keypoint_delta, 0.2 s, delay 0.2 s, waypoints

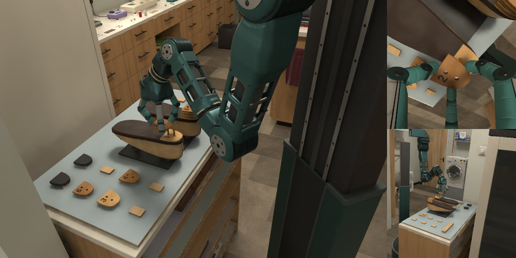R -123 497 762, -1 100 0, 93 0 -37, 49, tips 0 -32 152, 29 17 152, -29 17 152. Base. Camera 664, -3 57 82, 100 5 0

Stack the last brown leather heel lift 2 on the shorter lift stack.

R527500506514500494486500504t500510497i485492495m516491495 B500500500
